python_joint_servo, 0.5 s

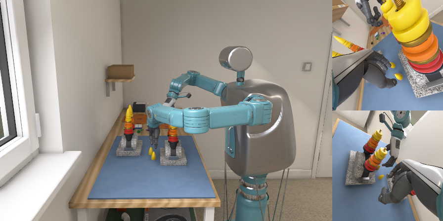R joints 122 54 -103 126 87 -51 24, 466 -129 171, 0 0 -100, 63 78 0, 21, tips 16 22 106, 17 72 107, 6 44 74. L joints 103 29 -95 91 102 -50 -19, 537 24 98, -1 0 -100, -22 97 0, 40, tips 15 -20 125, 24 -75 126, 6 -75 126. Torso joints 205. Base. Camera 514 1286 573, -3 -97 -23, -100 2 1
right.servo_j([2.138, 0.949, -1.806, 2.192, 1.511, -0.892, 0.419])
right.gripper.move(0.021)
right.move_thumb(0.016, 0.022, 0.106)
right.move_index(0.017, 0.072, 0.107)
right.move_middle(0.006, 0.044, 0.074)
left.servo_j([1.791, 0.506, -1.658, 1.597, 1.775, -0.869, -0.337])
left.gripper.move(0.040)
left.move_thumb(0.015, -0.020, 0.125)
left.move_index(0.024, -0.075, 0.126)
left.move_middle(0.006, -0.075, 0.126)
torso.move(0.205)
base.move(0.000, 0.000, 0.000)

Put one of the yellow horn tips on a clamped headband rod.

right.servo_j([2.137, 0.949, -1.806, 2.192, 1.512, -0.891, 0.418])
right.move_index(0.016, 0.072, 0.107)
left.servo_j([1.734, 0.461, -1.656, 1.526, 1.770, -0.853, -0.413])
left.gripper.move(0.034)
left.move_thumb(0.015, -0.024, 0.123)
left.move_index(0.023, -0.071, 0.125)
left.move_middle(0.006, -0.073, 0.125)
